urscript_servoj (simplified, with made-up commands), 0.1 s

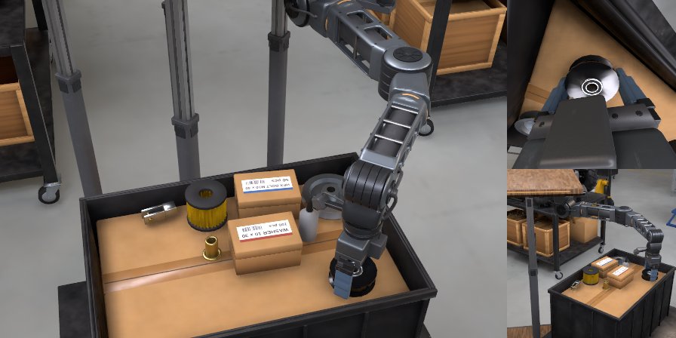R joints 30 92 90 55 87 91 95, 702 -589 1071, -2 0 -100, 0 -100 0, 87. Torso joints 392. Camera 954 -1382 2028, -38 65 -65, 86 51 0
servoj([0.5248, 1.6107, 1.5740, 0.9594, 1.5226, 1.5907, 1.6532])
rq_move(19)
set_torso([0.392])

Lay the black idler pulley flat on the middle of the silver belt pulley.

servoj([0.5258, 1.6171, 1.5711, 0.9566, 1.5182, 1.5976, 1.6547])
rq_move(46)
